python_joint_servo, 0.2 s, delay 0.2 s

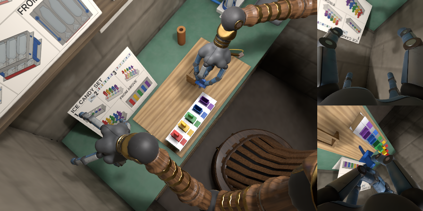R joints 36 52 -87 112 71 -78 -31, 537 98 283, -11 51 -85, -17 83 52, 0, tips 0 35 114, 21 -3 181, -1 -8 139, -19 0 180. L joints 82 20 -53 137 9 -103 -18, 565 575 423, 59 40 -71, -80 12 -59, 195, tips 0 110 179, 110 0 179, 0 -110 179, -110 0 179. Torso joints 537. Base. Camera 271 431 1211, 31 -11 -94, -63 -77 -11
right.servo_j([0.630, 0.907, -1.523, 1.948, 1.239, -1.361, -0.545])
right.gripper.move(0.000)
right.move_thumb(0.000, 0.035, 0.114)
right.move_index(0.021, -0.003, 0.181)
right.move_middle(-0.001, -0.008, 0.139)
right.move_ring(-0.019, 0.000, 0.180)
left.servo_j([1.435, 0.351, -0.920, 2.386, 0.164, -1.799, -0.306])
left.gripper.move(0.195)
left.move_thumb(0.000, 0.110, 0.179)
left.move_index(0.110, 0.000, 0.179)
left.move_middle(0.000, -0.110, 0.179)
left.move_ring(-0.110, 0.000, 0.179)
torso.move(0.537)
base.move(0.000, 0.000, 0.000)

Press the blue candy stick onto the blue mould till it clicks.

right.servo_j([0.535, 0.861, -1.566, 1.976, 1.129, -1.322, -0.421])
right.move_thumb(0.000, 0.034, 0.120)
right.move_index(0.009, -0.003, 0.175)
right.move_middle(0.000, -0.015, 0.127)
right.move_ring(-0.005, 0.000, 0.173)
left.servo_j([1.435, 0.350, -0.921, 2.386, 0.163, -1.798, -0.307])
